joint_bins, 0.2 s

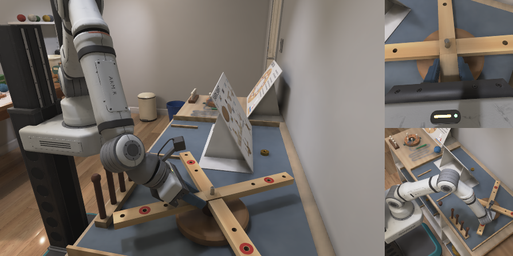R joints 47 47 101 -109 -48 -136, 568 -310 84, 61 39 -69, 53 -85 -1, 35. Torso joints 522. Base. Camera 663 -793 480, -20 90 -39, 98 21 -1

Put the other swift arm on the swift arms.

129 133 116 111 117 129 55 128 128 128 128
